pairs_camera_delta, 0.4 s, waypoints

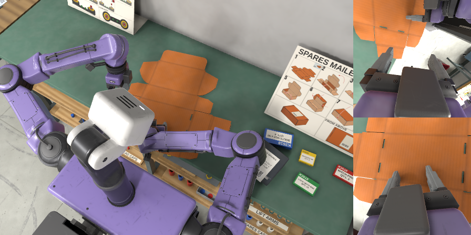R -87 34 1261, 4 -21 98, 100 0 -4, 69. L -200 -78 1131, -2 67 74, -21 72 -66, 94. Base. Camera 1131, -3 -49 -87

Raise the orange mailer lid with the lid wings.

R: position x=+1 y=+3 z=+11 rotation rx=-0.8 ry=+0.1 rz=+0.3 grip=+1 | L: position x=+49 y=-95 z=+102 rotation rx=+3.3 ry=-4.3 rz=-8.4 | base forward=+0 left=+0 turn_left=+0.0
